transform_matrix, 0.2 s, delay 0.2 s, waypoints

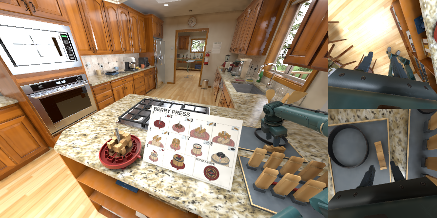R 349 -731 88, -16 -32 -93, -90 45 0, 44. L 377 424 270, -1 2 -100, 15 -99 -2, 52. Base. Camera 116 -29 527, 83 -28 -48, -31 -95 0
right matrix: -0.415 -0.895 -0.163 0.349 -0.835 0.446 -0.324 -0.731 0.363 0.002 -0.932 0.088; gripper: 0.044
left matrix: 0.989 0.147 -0.013 0.377 0.147 -0.989 0.015 0.424 -0.010 -0.017 -1.000 0.270; gripper: 0.052
base: 0.000 0.000 0.000

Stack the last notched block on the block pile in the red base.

right matrix: -0.423 -0.892 -0.159 0.352 -0.832 0.452 -0.320 -0.735 0.358 -0.003 -0.934 0.070
left matrix: 0.989 0.147 -0.013 0.377 0.147 -0.989 0.015 0.424 -0.011 -0.017 -1.000 0.270
